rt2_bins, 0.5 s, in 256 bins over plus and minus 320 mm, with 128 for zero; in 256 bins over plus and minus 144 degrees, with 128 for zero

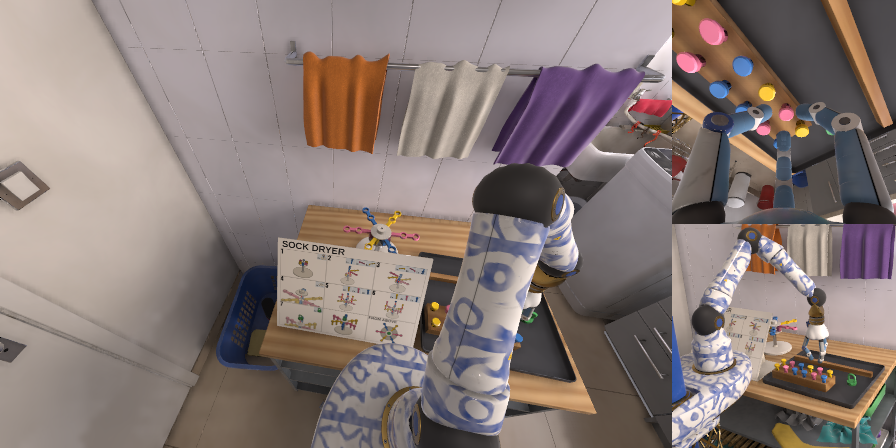R 387 -251 109, 1 1 -100, 34 -94 -1, 32, tips 0 -24 147, 21 12 147, -21 12 147. Base. Camera 18 164 797, 66 11 -74, 17 -99 0

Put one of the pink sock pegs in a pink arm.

0 126 124 123 128 128 130 196 128 128 128 128 128 128 128 128 128 128 128 128
